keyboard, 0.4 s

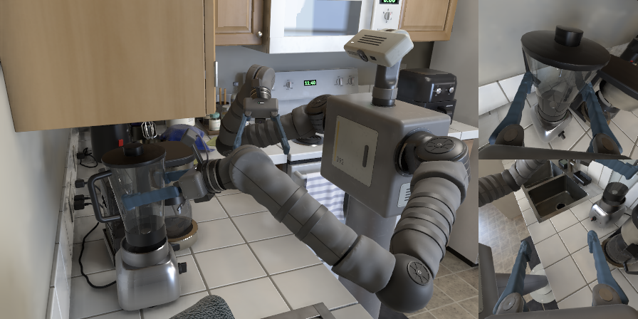R 65 367 1012, -1 62 -78, -100 0 1, 124. L -197 372 759, -89 34 31, 33 0 94, 107. Camera 1559, 0 37 93, 100 -1 0

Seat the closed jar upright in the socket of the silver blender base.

L> f15 w2 i1 j2 x9
